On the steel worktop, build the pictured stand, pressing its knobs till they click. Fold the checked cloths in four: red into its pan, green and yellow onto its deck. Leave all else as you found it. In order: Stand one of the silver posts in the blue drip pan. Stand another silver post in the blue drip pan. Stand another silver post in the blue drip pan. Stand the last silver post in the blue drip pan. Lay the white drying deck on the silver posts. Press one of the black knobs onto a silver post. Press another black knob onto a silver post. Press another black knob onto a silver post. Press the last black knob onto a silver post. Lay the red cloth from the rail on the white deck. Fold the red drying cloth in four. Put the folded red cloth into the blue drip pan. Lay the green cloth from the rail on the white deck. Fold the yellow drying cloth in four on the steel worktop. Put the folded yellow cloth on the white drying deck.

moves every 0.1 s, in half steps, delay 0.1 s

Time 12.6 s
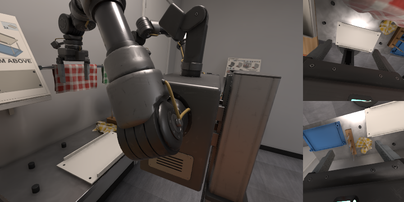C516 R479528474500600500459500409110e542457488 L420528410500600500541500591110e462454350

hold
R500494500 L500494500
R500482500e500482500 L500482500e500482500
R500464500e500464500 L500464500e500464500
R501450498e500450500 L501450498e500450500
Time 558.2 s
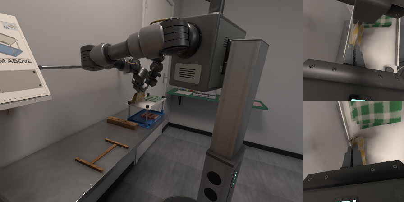C516 R490560535462584537577552462003e545463547 L482559516493564576577552463004e433504425

hold
hold
R501500498 L503500499
R504500497502500501500 L505498498
R509500495 L509498495502500501500
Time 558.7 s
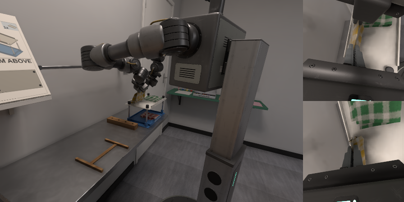C516 R490560535461584537577552462003e545463548 L482559516492564576577553464004e434504425

R512498494503500504500 L512498494
R514498494 L512500493501500503500
R514500494503500504500 L512500493501500503500
R512502494503500504500 L514502494503500504500
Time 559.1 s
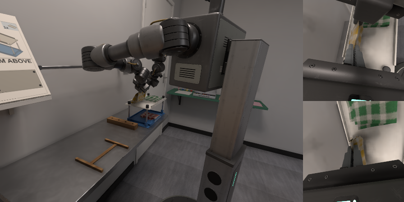C516 R493560534460583538576554463003e545463547 L484559515492563577576554464004e434505426

R512504494503500504500 L513502495503500504500
R512504494 L512504494
R512504494501500503500 L512504494501500503500
R512504494501500503500 L512506493501500503500
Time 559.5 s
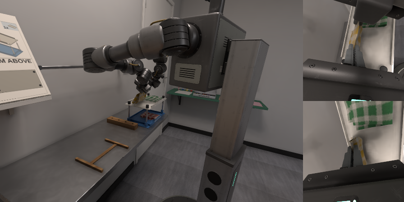C516 R495561533458582540575556464003e544464547 L487559514491562578575555465004e435506427

R512506494501500503500 L512506494500500504500
R510504494501500503500 L509504495501500503500
R506504496 L508502497501500503500
hold
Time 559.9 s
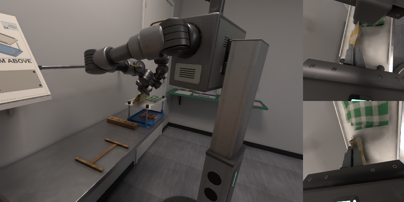C516 R497561531457581540574557464003e544465547 L489560513489562578574557465004e436508428

R502500501502500501500
hold
L500500500
hold
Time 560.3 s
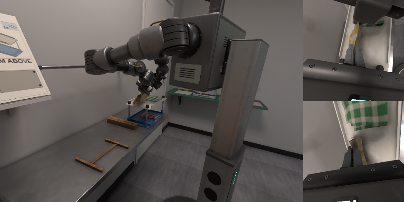C516 R497562532456580541574558465003e544465546 L489561513489561578574558465004e436508428

hold
R501502498 L500502500
R504506497 L503506499
R506510496 L505510498502500501500
R506512496499500502500 L506512496
R508512497e494506495 L506512496501500503500
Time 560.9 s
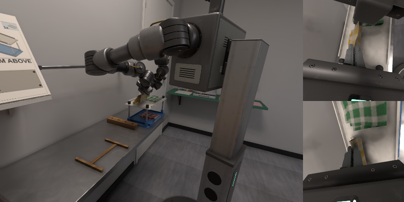C516 R498563531456580541574558465003e543466546 L490562513489561578574558465004e436510427

R508514497e494506495 L507512495
R508512497501500503500e492510494 L509514495501500503500
R509514495 L509514495
R509514495 L508512497
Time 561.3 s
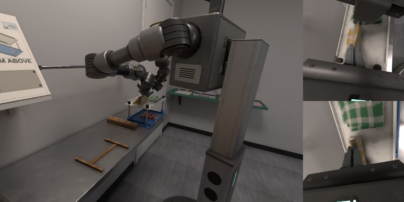C516 R499565531455580541573559465003e542467546 L491564512488561579573559465004e437513426

R507512495 L508512497
R509512495 L509514495
R509512495 L509512495499498502500
R509514495 L509512495e506502510
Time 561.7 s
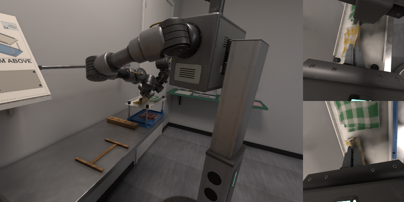C516 R501568530455580541573559465003e541470545 L492567511488561579573559466004e438516425

R508514497 L511512496e506500510
R508514497 L509514495497500501500
R508512497 L509512495
R509512495 L508512497497498501500
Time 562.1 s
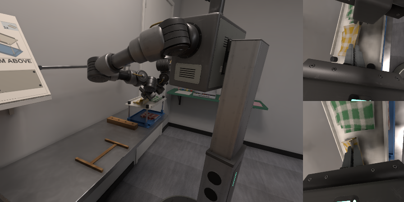C516 R502571529455580541573559465003e541472545 L494570510487561578573560466004e439517427

R510512494 L509514495
R510514494499500497500 L511514496498498499500
R511514496 L511512496496498498500
R511512496499500497500 L511512496
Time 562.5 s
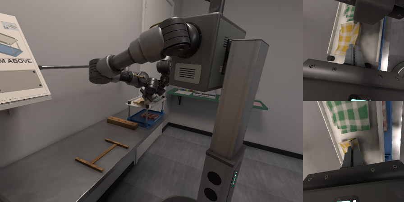C516 R504573528455580540573559464003e540475545 L496572510486562577573559466004e441519428

R511512496 L509512495496498498500
R509512495499500497500 L510514494
R509514495 L509512495496498498500
R508510497499500497500 L508510497
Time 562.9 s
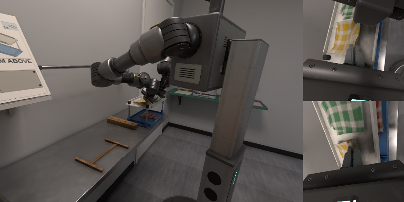C516 R506576527457581540574557464003e540477545 L498575509486564575574557465004e442522428

R506508496 L505508498
hold
hold
R500500500
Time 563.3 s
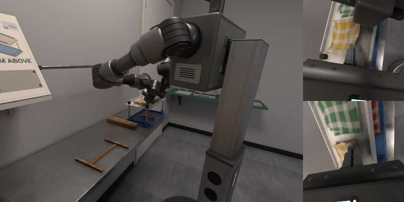C516 R507577527458582540574556464003e540478544 L499577508485565574575557465004e444524428

hold
hold
hold
hold
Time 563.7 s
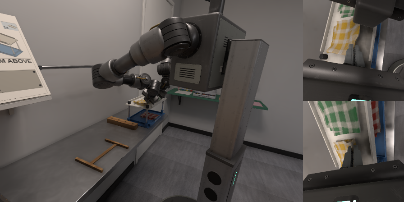C516 R507577527458582540574556464003e540478544 L499576508486565574575557465004e444524428

R500500500500500500516 L501500498500500500516
hold
hold
hold
hold
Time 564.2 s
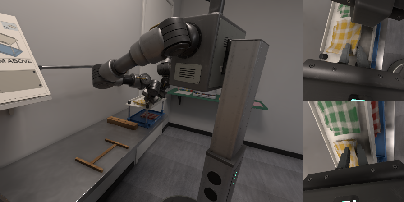C516 R507577527458582540574556464019e540478544 L499576508486565574575556465020e444524428

hold
R503498499498500499500 L504498502496500498500
R504496497495498497500 L504496502495498497500
R505496498491496496503 L506496501491496496503
R507496499489494495500e539500539 L504498500489496495500
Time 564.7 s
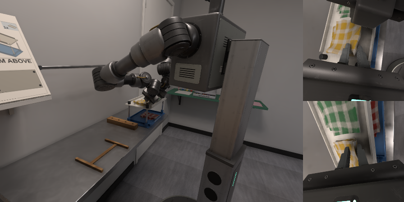C516 R507577526458582538575555463019e541478546 L499576508486567573575555464020e446528427

R507498499488494492500e544508539 L503500499486496493500e549538528
R508500497488496492500 L503502499486494493500
R506502496486496491500e538508532 L505504498486494491500e520488545
R506502496486496491500 L504504500486494491500e499458548
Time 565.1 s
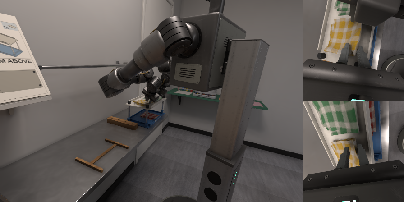C516 R509577526461587531579549462022e548478552 L500576508488573567579549462023e454535432

R507502499487496489500 L503504499486496491500e494450541
R506502496486496491500 L505504498485496490500e494456535
R505502498486498491500 L504504495485496490500e496464527
R504502497486498491500 L504502497486496491500e494468522
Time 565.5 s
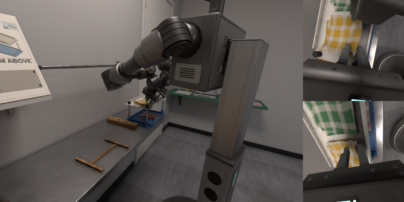C516 R510577526466592522583540460022e554479557 L501576508490579560583540460023e453527439

R504502497487498489500 L505504498487498489500e495472515
R504502497487496489500 L504502500487498489500
R503502499487498489500 L503502499487498489500e492472512
R503502499487498489500 L503504499487498489500
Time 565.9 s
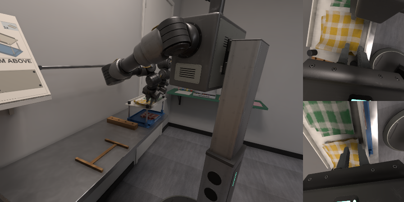C516 R511578525472595513586531459022e558478560 L502577507495585553586531459023e452522443

R503502499487498489500 L502504501487498489500e491474509
R503504499488498492500 L504504500487498489500e494478508
R501502498490498493500 L503502499490500493500e493474510
R501502498492498494500 L503502499492500494500
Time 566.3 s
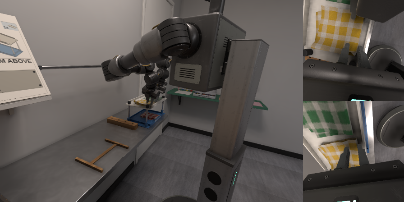C516 R511578525479598505588521458022e561478561 L503578507500589545588521458023e451517445

Le496484505
hold
hold
hold
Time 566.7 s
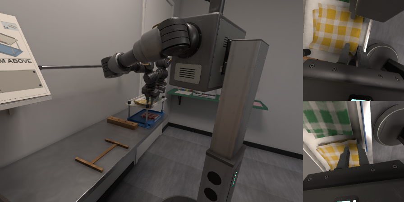C516 R511579525481598501589517458022e561478561 L503578507502591542589517458023e450514446

hold
R502492501499500502506 L500492500500500500506
R502480501501500503511 L500482500501500503511e498472513
R504464502500500504500 L500464500502500505500e499442526
R505454503501500507505 L502452496501498507505e501424534
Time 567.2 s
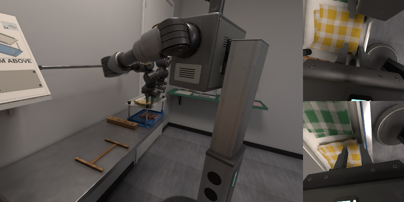C516 R511577525480598501589518458033e562477562 L503577507502591542589518458034e450512446

R511448510500500509500 L503446493500498509500e508414539
R516448517500500509504 L504448491499498511504e516410541
R521448521500500509500 L503448488499500511500e522406537
R522448524502498510505 L503448488499500511505e524402534
